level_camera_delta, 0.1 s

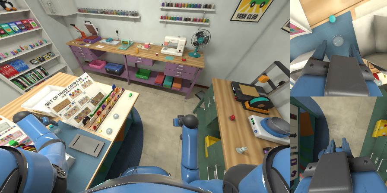R 233 664 324, 0 91 41, 100 0 1, 25. L -736 723 315, -12 98 16, 80 0 60, 73. Base. Head 0 49. Camera 1630, 0 75 66, 100 0 0

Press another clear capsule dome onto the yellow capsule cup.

R500500500 L503508503500502500500 B500500500 E499500
